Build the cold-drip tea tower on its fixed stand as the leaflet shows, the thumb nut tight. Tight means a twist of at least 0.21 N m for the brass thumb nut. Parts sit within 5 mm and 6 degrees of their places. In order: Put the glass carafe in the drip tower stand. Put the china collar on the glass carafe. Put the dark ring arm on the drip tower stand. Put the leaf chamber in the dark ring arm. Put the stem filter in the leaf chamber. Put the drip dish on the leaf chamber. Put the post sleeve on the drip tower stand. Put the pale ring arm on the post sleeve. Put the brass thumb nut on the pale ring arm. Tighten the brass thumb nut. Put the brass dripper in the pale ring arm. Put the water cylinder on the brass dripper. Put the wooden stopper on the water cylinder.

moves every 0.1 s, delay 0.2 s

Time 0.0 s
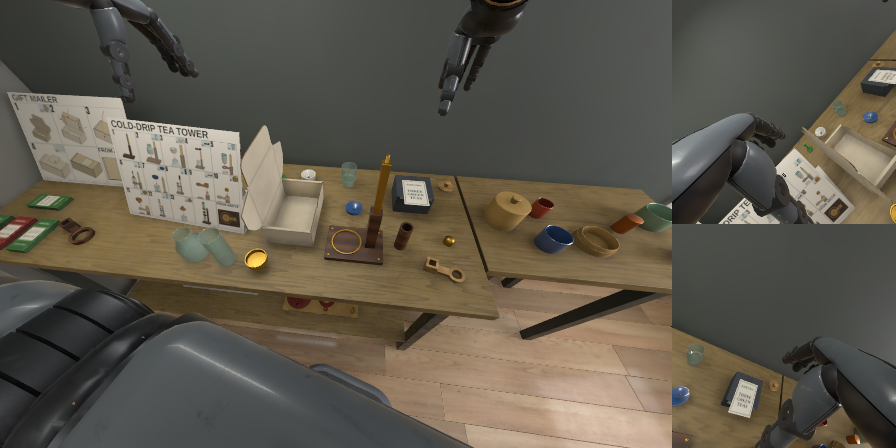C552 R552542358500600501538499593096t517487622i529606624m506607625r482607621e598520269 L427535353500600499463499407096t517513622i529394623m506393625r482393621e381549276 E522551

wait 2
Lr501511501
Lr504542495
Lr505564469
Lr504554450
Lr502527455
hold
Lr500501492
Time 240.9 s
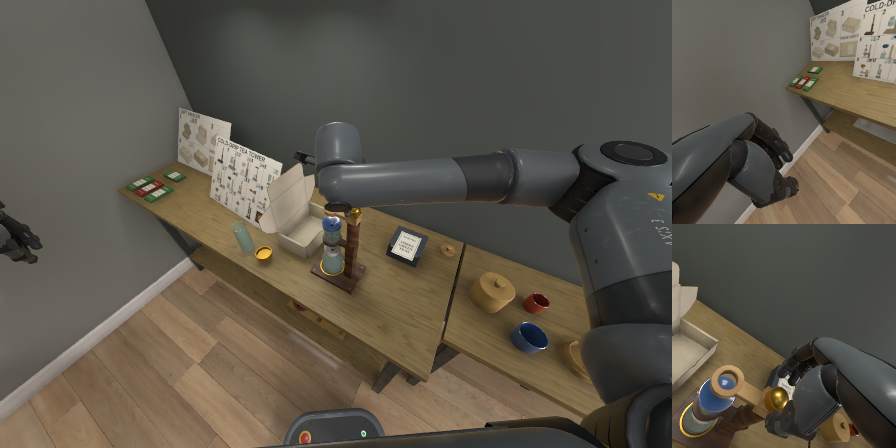C546 R513594355499600500559501581046t516515624i526578625m506578624r487540567e585543306 L345591316500600500569500427020t517471624i525435624m506435625r487459567e375564210 E496546

hold
hold
R500500500500498500500t500503500i500497500m500498500
R500500500500495500500t501504500i500498500r500500499
R501500500500490500500t501513498i500494499m500494499r500500498
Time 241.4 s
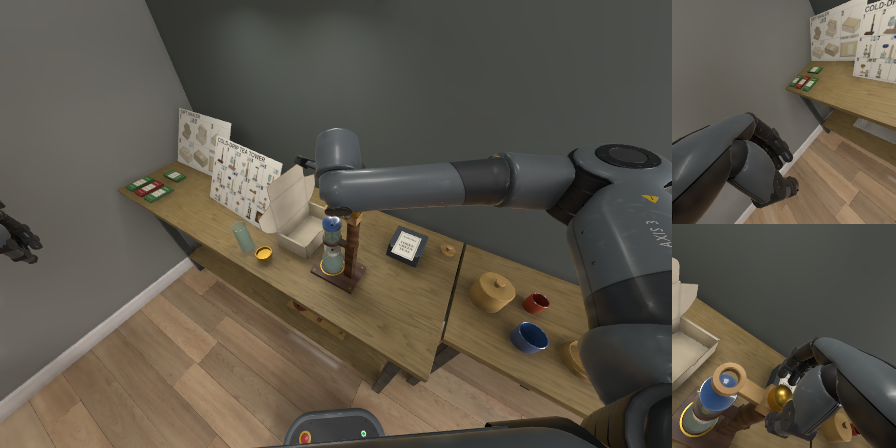C546 R513596356499600500559501581046t516515624i526578625m506578624r487540567e585544306 L345591316500600500569500427020t517471624i525435624m506435625r487459567e375564210 E496546

R501500499500483501500t500501500i500499500m500499500r500500499
R501500499500469501500t501510498i500494499m500495499r500500499
R501500500501457501500t499495501i500501501m500501501r500500501e533495478
R501499500501453501500
R501499500501452501500
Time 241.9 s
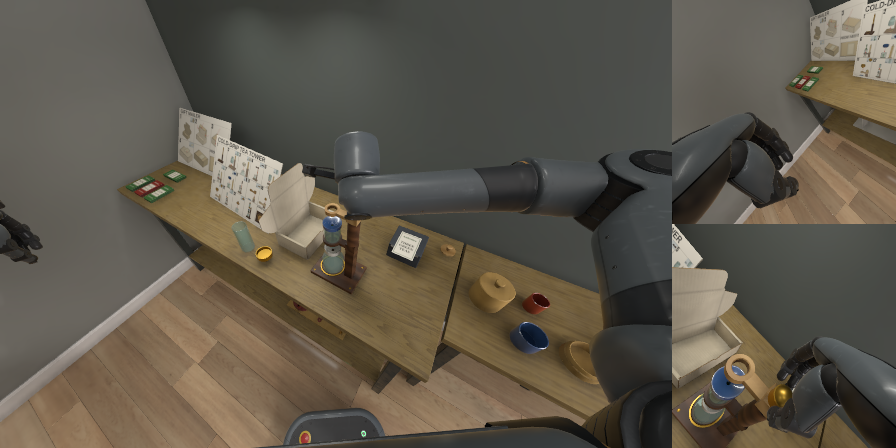C546 R513596355499600499523501597034t517523623i526573624m506573624r487540566e593544302 L345591316500600500569500427020t517471624i525435624m506435625r487459567e375564210 E496546

R501500499501452501500i500501500
R501500499501452502500e516494483
R500499500501454502500t500501500
R500498501501457501500t500501500
R500498501501465501500
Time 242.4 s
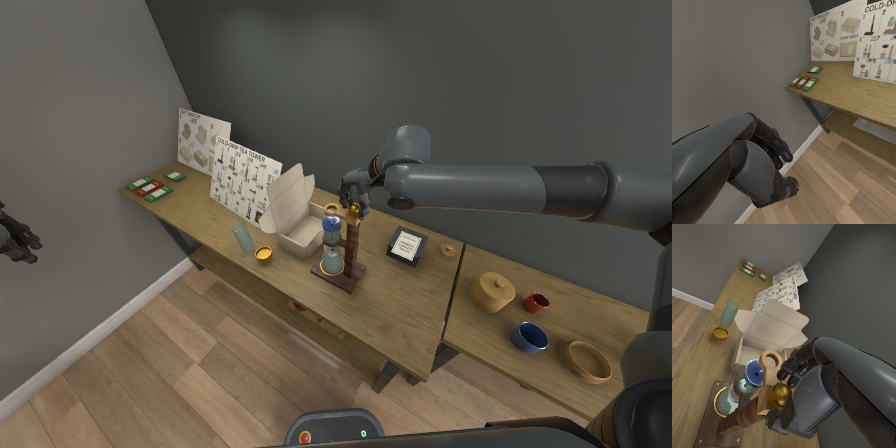C546 R513596355499600499437500578040t516518624i526575625m506575625r487540567e606542291 L345591316500600500569500427020t517471624i525435624m506435625r487459567e375564210 E496546

R499499501500475502500
R500500500499485501500
hold
R500500499500499500500
hold
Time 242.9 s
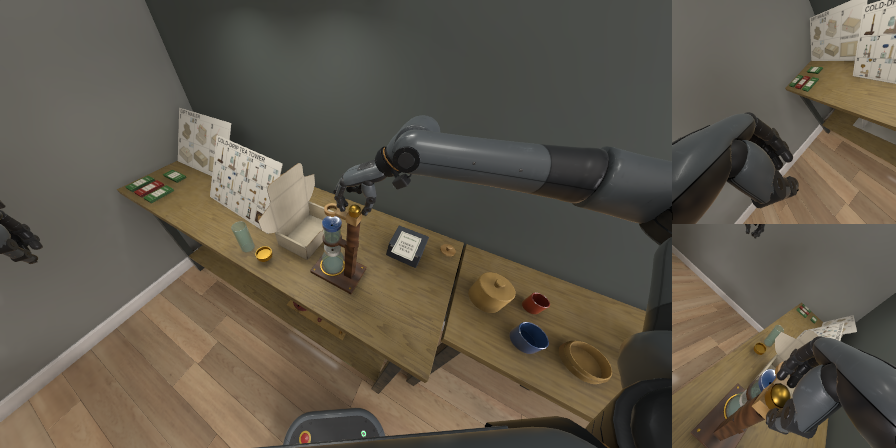C546 R513596355498600499408499538039t517519624i526575625m506575625r487540567e605542291 L345591316500600500569500427020t517471624i525435624m506435625r487459567e375564210 E496546

Rt500502500i500498500m500498500
R501500500t500506500i499494500m500495500
Rm500495500
R501500500t500505500i499494500m500494500
Rt500500499i499494500m500494500
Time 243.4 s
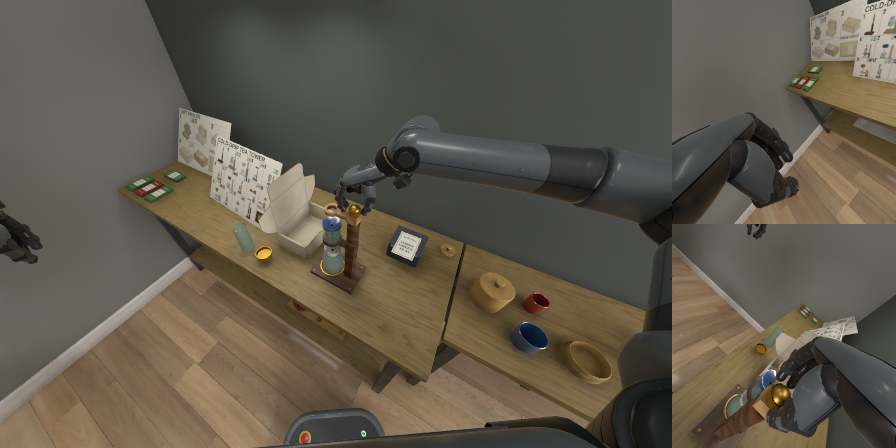C546 R513596355498600500408498538033t517522624i526571625m506572625r487540567e605542291 L345591316500600500569500427020t517471624i525435624m506435625r487459567e375564210 E496546

Rt500499500i499494500m500494500
Ri500499500m500494500
Rm500494500
Rt501509498i499494498m500497498
Rt502519495i499488496m500493496r500500497
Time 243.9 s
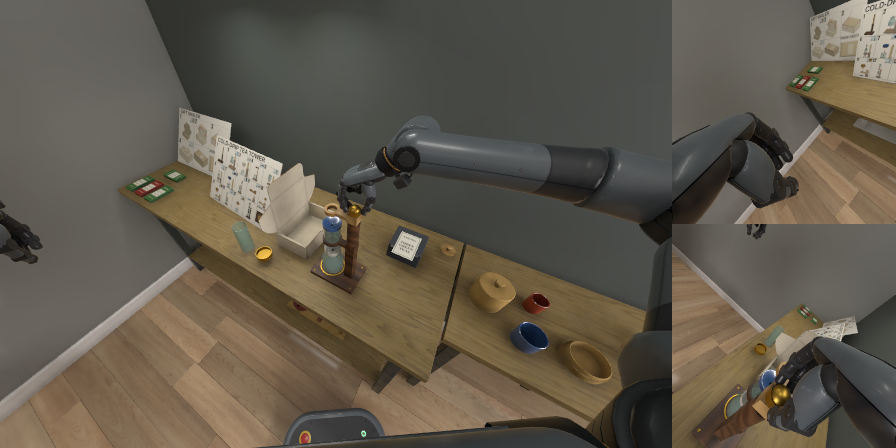C546 R513596355498600500408498538027t516522624i525567625m506564625r487540567e606542291 L345591316500600500569500427020t517471624i525435624m506435625r487459567e375564210 E496546

Rt502524493i499486496m500491495
R501499500500502500500t502521494r500500497
R501499500500503500500r500500497
R501499500500508500500r500500497
R502500500500514499500
R502500500500521499500t504521494m500490496r500500497e502492496
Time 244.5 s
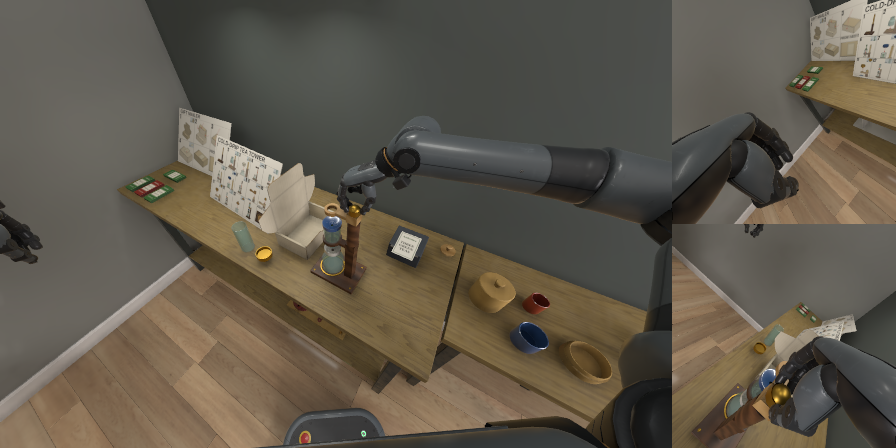C546 R513596355498600499409499540023t516525623i525566625m506564624r487540563e606542291 L345591316500600500569500427020t517471624i525435624m506435625r487459567e375564210 E496546

R501499500500527500500t505524493i499485495m500488495
R501499500499529500500t507526492i499483495m500487495r500501497
R501500500499529500500t509528490i499482494
R501500500500530500500t511528491r500501498
R499499498500530500500r500501499
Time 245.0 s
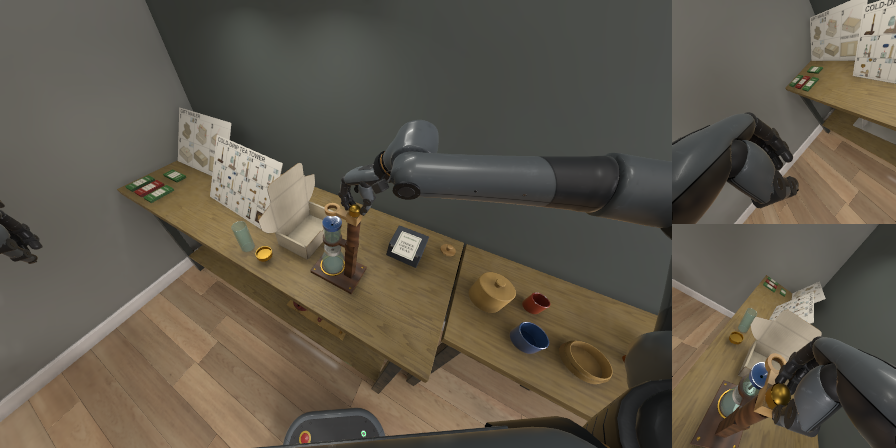C546 R513596355498600499432500573022t511526623i525565625m506563624r487541559e607539289 L345591316500600500569500427020t517471624i525435624m506435625r487459567e375564210 E496546

R497499498500524499500t512527491i498481494m500493497r500501499
R497499498500516499500
R495499497500511500500i498481493m500499499r500501499
R493499498499509500500 L498501498
R493499498499509500500t512526491i498480493m500501501
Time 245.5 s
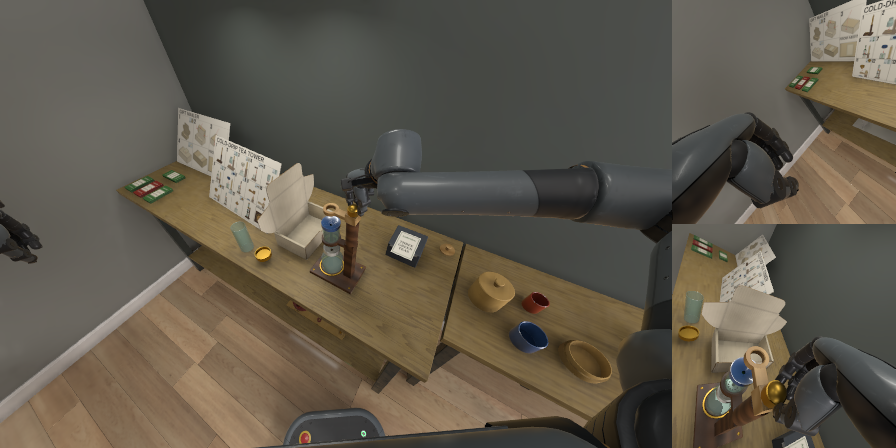C546 R514596356498600500473499596015t512528622i525565625m506554621r487542557e604541292 L345591316500600500569500427020t517471624i525435624m506435625r487459567e374564210 E496546

R493499498500510500500 L497501499
R493499498500515500500e487497510
R493499498499523500500t515526491m500499500
R493499499499528499500
R491499499499529500500t509523492i499484495m500495497
